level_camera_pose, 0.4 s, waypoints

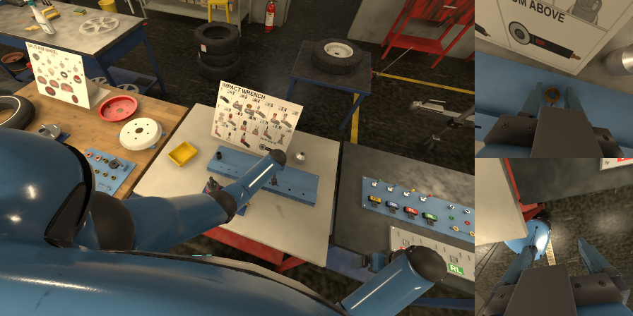R 445 748 53, 0 100 0, 94 0 -34, 94. L 182 847 517, 11 91 41, 97 0 -26, 46. Base. Camera 1724, 1 83 55, 100 -1 0
R611687263500600500594500466094 L545712379511591541597500474046 B500500500

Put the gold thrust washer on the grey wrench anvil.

L545712379511591541597500474006
